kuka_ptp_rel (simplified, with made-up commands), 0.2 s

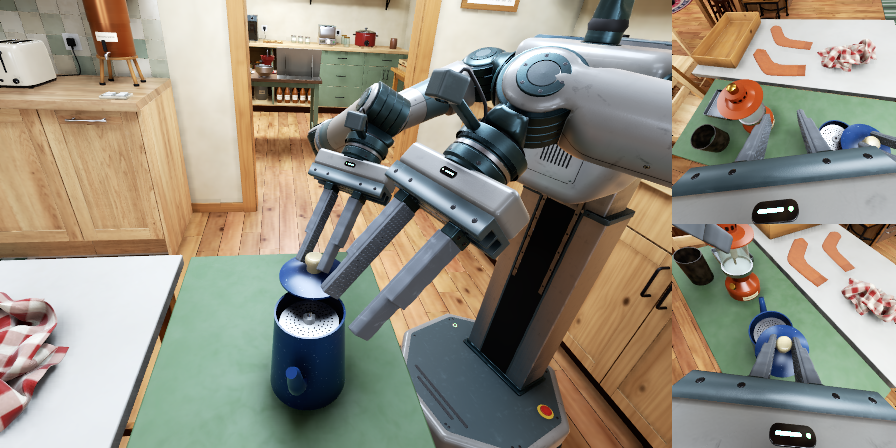R joints 65 15 -59 109 -141 91 46, 687 50 200, 59 31 -74, 46 -89 -1, 28. L joints 95 46 -86 113 -125 77 69, 737 228 284, 71 -1 -71, -2 -100 0, 49. Torso joints 689. Camera 884 440 529, -43 -74 -52, -88 47 6

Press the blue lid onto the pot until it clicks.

R: PTP_REL {A1 0.80, A2 -2.68, A3 -0.69, A4 -4.08, A5 -0.78, A6 -1.26, A7 -0.61}
R: GRIP(18.7)
